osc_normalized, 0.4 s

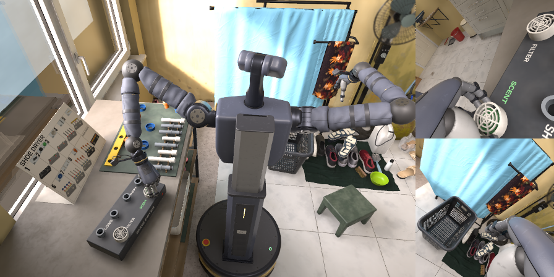R 411 -460 263, 0 0 -100, 100 0 0, 96, tips 15 -12 123, 21 106 124, 4 106 125, -13 107 122, -28 104 102. L -160 427 85, 0 0 -100, 73 68 0, 48, tips 13 -16 124, 25 -78 125, 5 -79 125, -10 -43 56, -22 -41 51. Base. Camera -861 75 1113, 71 9 -70, 11 -99 -1

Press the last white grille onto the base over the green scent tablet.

[0.000, 0.000, 0.000, 0.000, 0.000, 0.000, -1.00, 0.000, 0.000, 0.000, 0.000, 0.000, 0.000, 0.000, 0.000, 0.000, 0.000, 0.000, 0.000, 0.000, 0.000, 0.000, -0.001, 0.000, -0.062, 0.000, 0.000, 0.000, 0.31, 0.000, 0.000, 0.000, 0.000, 0.000, 0.000, 0.000, 0.000, 0.000, 0.000, 0.000, 0.000, 0.000, 0.000, 0.000, 0.000, 0.000, 0.000]
